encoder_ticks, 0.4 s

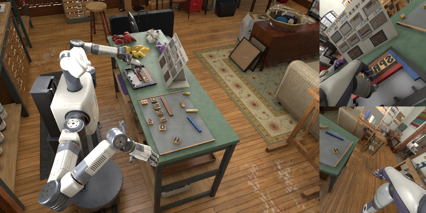R joints 87 95 -56 129 -92 83 -144, 402 -381 270, 0 0 -100, 100 0 0, 96, tips 15 -12 123, 21 106 124, 4 106 125, -13 107 122, -28 104 102. L joints 85 114 -98 112 71 -42 26, 369 592 63, 1 0 -100, -95 -32 -1, 8, tips 15 -35 124, 24 -58 125, 6 -58 125, -10 -42 56, -22 -42 51. Torso joints 660. Base. Camera 403 -1016 1249, 7 71 -70, 100 -7 3
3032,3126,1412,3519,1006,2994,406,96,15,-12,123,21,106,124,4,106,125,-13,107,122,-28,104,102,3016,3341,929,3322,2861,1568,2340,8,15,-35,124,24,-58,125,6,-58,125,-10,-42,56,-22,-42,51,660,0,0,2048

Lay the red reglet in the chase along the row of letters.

3033,3125,1412,3519,1005,2995,406,96,15,-12,123,21,106,124,4,106,125,-13,107,122,-28,104,102,3009,3335,908,3314,2844,1594,2350,0,17,-51,118,22,-51,122,6,-50,121,-10,-42,57,-21,-42,51,660,0,0,2048
